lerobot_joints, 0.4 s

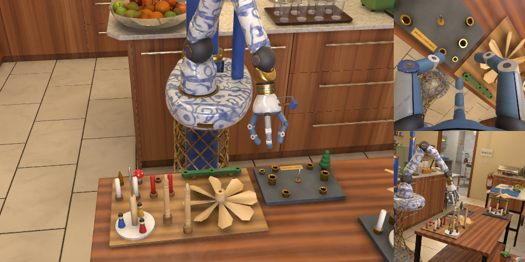R joints -43 17 -8 122 -11 21 107, 452 250 141, 35 12 -93, 45 -89 6, 60, tips 0 -38 147, 33 19 147, -33 19 147. Torso joints 523. Base. Camera 1608 121 901, -84 -7 -53, -8 100 0
{"j1.pos": -43.0, "j2.pos": 17.4, "j3.pos": -8.1, "j4.pos": 121.6, "j5.pos": -10.7, "j6.pos": 20.7, "j7.pos": 107.4, "grip.pos": 42, "thumb_x.pos": 0.0, "thumb_y.pos": -37.8, "thumb_z.pos": 146.7, "index_x.pos": 33.0, "index_y.pos": 19.1, "index_z.pos": 146.9, "middle_x.pos": -33.2, "middle_y.pos": 19.1, "middle_z.pos": 146.7, "t1.pos": 523.3, "forward.pos": 0.0, "left.pos": 0.0, "turn_left.pos": 0.0}

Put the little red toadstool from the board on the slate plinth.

{"j1.pos": -30.0, "j2.pos": 13.3, "j3.pos": -8.9, "j4.pos": 129.2, "j5.pos": -4.4, "j6.pos": 14.9, "j7.pos": 99.8, "grip.pos": 42, "thumb_x.pos": 0.0, "thumb_y.pos": -37.9, "thumb_z.pos": 146.7, "index_x.pos": 33.1, "index_y.pos": 19.1, "index_z.pos": 146.8, "middle_x.pos": -33.3, "middle_y.pos": 19.1, "middle_z.pos": 146.6, "t1.pos": 523.3, "forward.pos": 0.0, "left.pos": 0.1, "turn_left.pos": 0.0}
